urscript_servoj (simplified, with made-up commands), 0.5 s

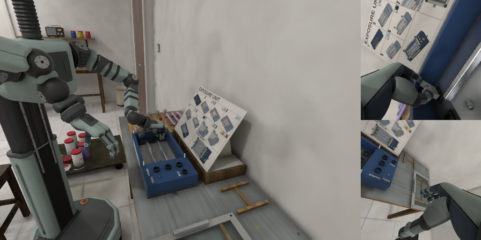R joints 139 56 37 134 51 24 -23, 442 -250 1058, 0 0 -100, 100 1 0, 81, tips 13 -8 104, 18 87 105, 3 87 105, -11 87 102. L joints 55 37 72 98 -39 94 -105, 499 230 856, 17 36 -92, -85 -42 -32, 12, tips 13 -22 104, 12 -56 105, 6 -38 53, -9 -36 47. Torso joints 837. Base. Camera 741 -670 1376, -14 90 -42, 98 17 4
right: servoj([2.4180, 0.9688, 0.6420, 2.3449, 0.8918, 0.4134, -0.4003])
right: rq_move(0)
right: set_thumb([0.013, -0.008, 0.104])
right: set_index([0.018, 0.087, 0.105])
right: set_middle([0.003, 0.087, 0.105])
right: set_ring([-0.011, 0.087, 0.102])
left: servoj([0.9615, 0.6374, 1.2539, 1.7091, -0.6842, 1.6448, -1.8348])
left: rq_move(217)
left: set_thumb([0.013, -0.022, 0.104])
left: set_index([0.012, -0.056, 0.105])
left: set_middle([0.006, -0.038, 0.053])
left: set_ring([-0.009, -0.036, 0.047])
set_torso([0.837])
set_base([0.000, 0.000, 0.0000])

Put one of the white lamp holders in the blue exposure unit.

right: servoj([2.4195, 0.9694, 0.6419, 2.3473, 0.8931, 0.4142, -0.3986])
right: set_middle([0.003, 0.088, 0.105])
left: servoj([0.7954, 0.6461, 1.5358, 1.6995, -0.6537, 1.5954, -1.9950])
left: rq_move(255)
left: set_thumb([0.015, -0.041, 0.098])
left: set_index([0.015, -0.038, 0.099])
set_base([0.000, 0.000, -0.0004])
